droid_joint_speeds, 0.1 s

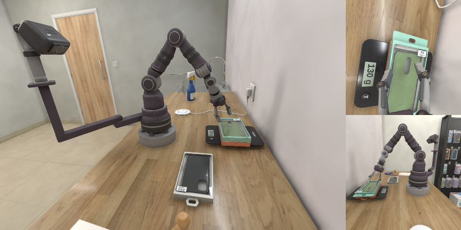R joints -39 30 -3 120 -24 11 63, 175 241 1001, 2 48 -88, 31 84 46, 45. Camera 573 -304 1260, -77 53 -35, 59 81 -7

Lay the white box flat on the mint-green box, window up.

[-0.02, -0.28, -0.27, 0.56, 0.37, -0.67, -1.61, 0.51]
